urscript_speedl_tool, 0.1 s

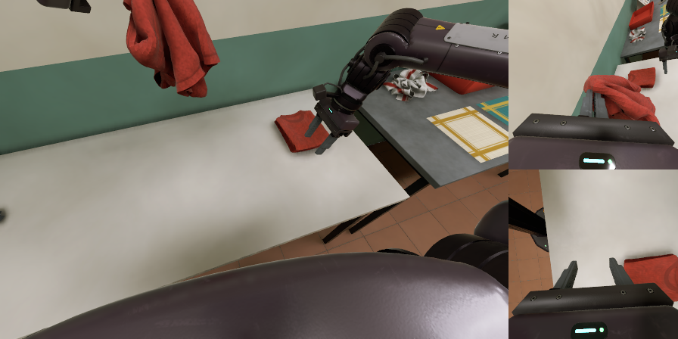R 177 424 380, -32 94 -10, -30 0 96, 60. L -179 65 377, 45 36 82, 51 65 -56, 3. Base. Head -11 56. Camera 635, 0 83 55, 100 0 0

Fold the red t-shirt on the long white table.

speedl(in_tool([0.000, 0.000, 0.000, 0.00, 0.00, 0.00]), a=5) # right
rq_move(115) # right
speedl(in_tool([0.031, -0.061, -0.008, 0.12, 0.09, 0.00]), a=5) # left
rq_move(255) # left
set_base([0.000, 0.000, 0.00])
set_head([0.00, 0.00])
